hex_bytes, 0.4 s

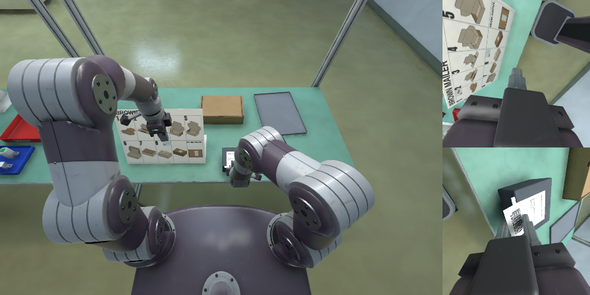R 68 803 381, -1 82 58, 0 -58 82, 29. L -216 562 393, -1 100 -1, 16 -1 -99, 0. Base. Head 0 58. Camera 882, 0 85 53, 100 0 0

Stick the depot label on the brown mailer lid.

80583879C7F07F87FFEC17FF80F7FB800800800FFF800800800800800
